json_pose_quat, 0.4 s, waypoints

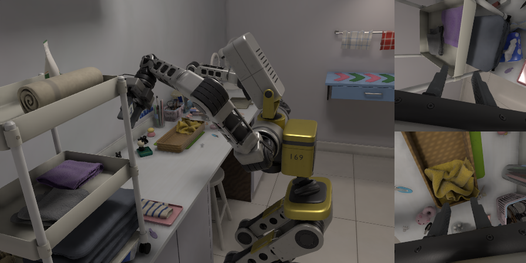R 563 -455 925, 19 -7 -98, 98 -4 19, 37. L 414 387 1146, 9 76 -64, -9 -64 -76, 44. Base. Camera -159 1219 1492, 35 -86 -37, -93 -36 -6
{"right": {"position": [0.563, -0.455, 0.925], "rotation": [0.091, 0.720, 0.686, 0.044], "gripper": 0.037}, "left": {"position": [0.414, 0.387, 1.146], "rotation": [0.421, -0.905, 0.059, -0.022], "gripper": 0.044}, "base": [0.000, 0.000, 0.000]}

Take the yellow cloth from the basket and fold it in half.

{"right": {"position": [0.576, -0.459, 0.909], "rotation": [0.146, 0.739, 0.656, 0.036]}, "left": {"position": [0.416, 0.339, 1.123], "rotation": [0.340, -0.925, 0.161, -0.057], "gripper": 0.047}}
